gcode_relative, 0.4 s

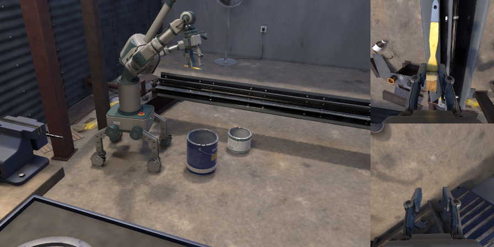R 576 -572 980, 26 -22 -94, 75 -57 34, 46. L 356 663 549, 11 13 -99, -27 -95 -16, 26. Base. Camera 774 -2103 1485, -14 87 -48, 99 17 1

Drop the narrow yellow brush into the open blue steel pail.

T2 G91 G1 X95.3 Y-56.9 Z-1.0 A3.5 B2.9 C-18.0 S0.0
